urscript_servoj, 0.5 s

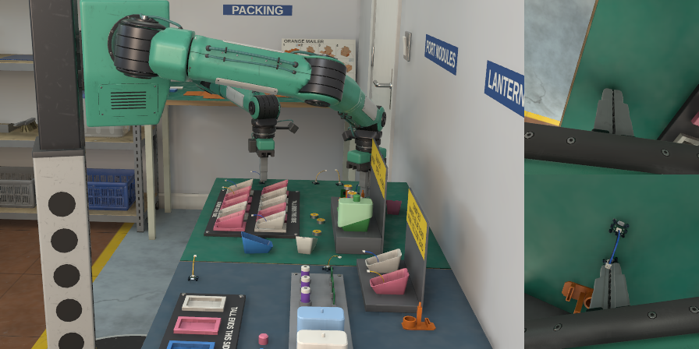R joints 81 18 -108 68 -90 67 -64, 683 -94 823, 0 1 -100, 90 44 0, 1. L joints 60 38 -89 115 61 -85 73, 449 125 823, 0 1 -100, -10 -99 -1, 0. Torso joints 679. Base. Camera -44 -1805 1382, 24 93 -27, 97 -24 1
servoj([1.4152, 0.3083, -1.8791, 1.1893, -1.5785, 1.1780, -1.1197]) # right
rq_move(254) # right
servoj([1.0502, 0.6612, -1.5492, 2.0123, 1.0699, -1.4873, 1.2689]) # left
rq_move(254) # left
set_torso([0.679])
set_base([0.000, 0.000, 0.0000])

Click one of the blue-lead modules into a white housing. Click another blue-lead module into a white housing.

servoj([1.4957, 0.3429, -1.8483, 1.2676, -1.5464, 1.2531, -1.1131]) # right
rq_move(255) # right
servoj([1.1169, 0.6694, -1.4859, 2.0869, 1.1637, -1.5790, 1.3010]) # left
rq_move(255) # left
set_base([0.000, 0.000, -0.0004])
